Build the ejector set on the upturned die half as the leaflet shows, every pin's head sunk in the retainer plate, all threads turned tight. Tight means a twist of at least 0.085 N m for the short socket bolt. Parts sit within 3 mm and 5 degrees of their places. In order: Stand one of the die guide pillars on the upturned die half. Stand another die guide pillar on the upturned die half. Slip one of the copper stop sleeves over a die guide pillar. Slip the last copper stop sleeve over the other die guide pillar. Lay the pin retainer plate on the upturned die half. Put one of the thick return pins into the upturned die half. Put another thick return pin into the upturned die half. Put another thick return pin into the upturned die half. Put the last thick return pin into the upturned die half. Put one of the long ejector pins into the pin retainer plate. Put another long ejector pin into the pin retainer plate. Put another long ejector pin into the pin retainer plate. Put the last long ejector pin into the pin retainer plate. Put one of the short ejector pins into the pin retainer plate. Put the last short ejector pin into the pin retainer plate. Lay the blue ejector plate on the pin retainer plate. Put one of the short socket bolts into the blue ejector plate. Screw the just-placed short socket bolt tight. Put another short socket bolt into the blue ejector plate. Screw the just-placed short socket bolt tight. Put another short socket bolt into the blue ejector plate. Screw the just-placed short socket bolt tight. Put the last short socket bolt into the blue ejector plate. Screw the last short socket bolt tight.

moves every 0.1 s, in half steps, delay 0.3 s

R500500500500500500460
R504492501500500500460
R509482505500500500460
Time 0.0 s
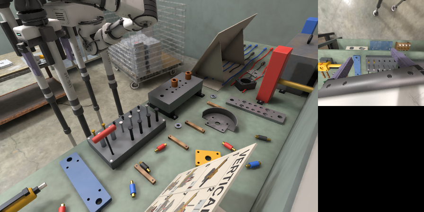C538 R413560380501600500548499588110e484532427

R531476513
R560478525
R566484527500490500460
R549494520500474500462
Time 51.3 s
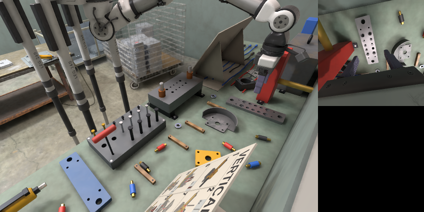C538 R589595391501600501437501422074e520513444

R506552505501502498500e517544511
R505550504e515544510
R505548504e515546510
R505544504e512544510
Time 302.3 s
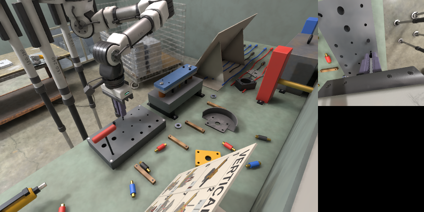C538 R460603374501600501424500565009e499529454

R545454528500476500500
R540474524501468498500
R537484521501462498500
R537488521500460500500e497496531
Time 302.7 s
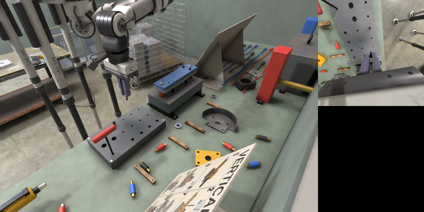C538 R468586380501600501420500560009e498522465

R539488522500460500500
R540490524500462500500
R545492525500462500500
R551494530500460500500
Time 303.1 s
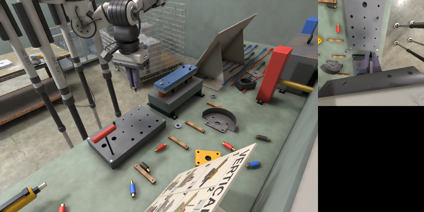C538 R476583384501600501407500537009e498521472

R557494535500460500500
R560494535500462500500
R558494534500462500500
R545496528500460500500
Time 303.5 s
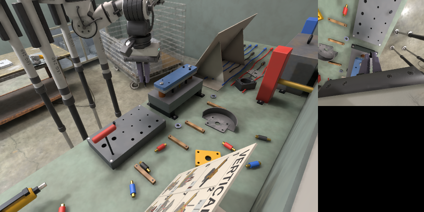C538 R486581390500600501401500510009e496519480

R534498521498462499500
R533500520500470497500
R540504524501478498500
R536512520500488500500
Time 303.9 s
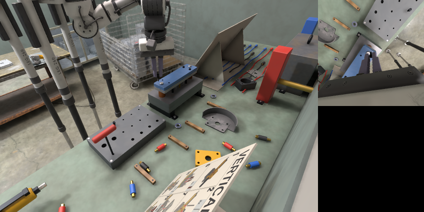C538 R497580397500600501402500480009e494518486

R525520514
R510516506
hold
hold
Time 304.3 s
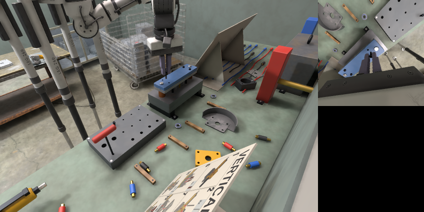C538 R503581400501600501405501469009e494519490

hold
R501502498
R503504497
R502504494
R502504494
